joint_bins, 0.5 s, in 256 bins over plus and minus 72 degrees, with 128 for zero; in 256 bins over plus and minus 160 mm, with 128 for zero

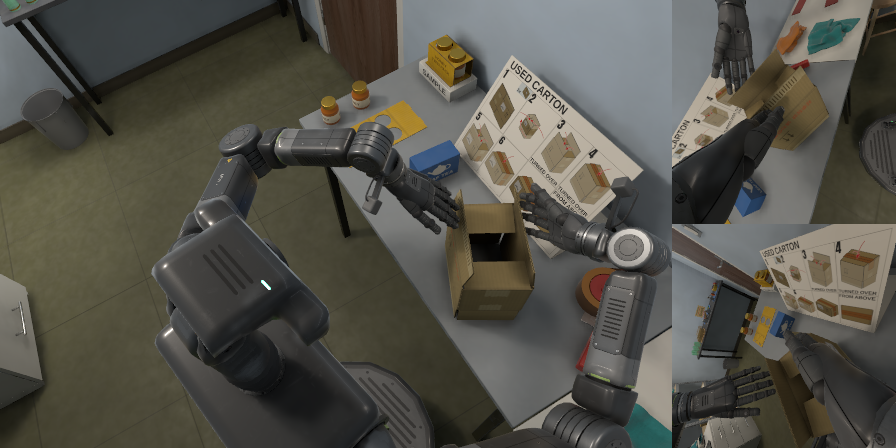R joints 56 26 -36 77 99 -82 60, 501 -36 321, -56 81 -19, 71 35 -61, 31, tips 55 104 75, 27 143 96, 4 156 99, -18 147 95, -40 121 87. L joints 65 44 -57 118 74 -86 14, 397 128 255, -12 16 -98, -60 77 20, 27, tips 55 -104 74, 27 -144 97, 5 -149 107, -18 -145 98, -40 -123 85. Torso joints 357. Base. Camera 36 -223 1123, 25 45 -86, 73 -67 -14

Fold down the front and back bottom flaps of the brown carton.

120 129 124 138 125 137 131 77 128 128 128 128 128 128 128 127 129 128 128 129 128 128 127 124 119 122 116 119 134 124 81 128 128 128 128 128 128 127 123 122 128 128 128 128 128 128 128 128 128 128
